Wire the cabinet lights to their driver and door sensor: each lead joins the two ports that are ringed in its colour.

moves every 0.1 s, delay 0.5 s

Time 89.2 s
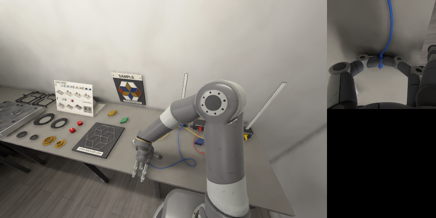C542 R470689332494600503463500407003t500484656i530611668m500511658r470609669e534544310

R513451506495511502500i500498500r500495503e520481462
R521454508495511502500i500498501r500495502e516482459
R528461511495511503500i500497501r500496502
R535471515495511503500i500496501r500497501
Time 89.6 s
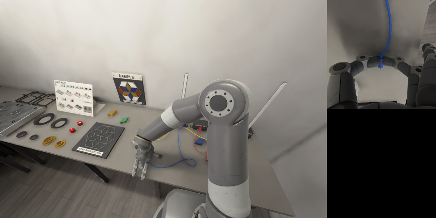C542 R470684332494600503463500407003t500484656i530601674m500511659r470607671e537542306

R540478517495511502500i500497501r500496502
R546482519495512503500
R551484520496513503500
R555486522496513503500
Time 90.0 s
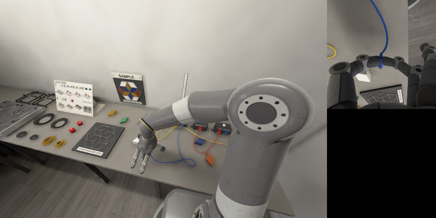C542 R475663334491600498449494414003t500484656i530598675m500511659r470602673e545533290

R556486522496513504500
R557486522496513504500
R557486522496513504500
R557487522496514504500
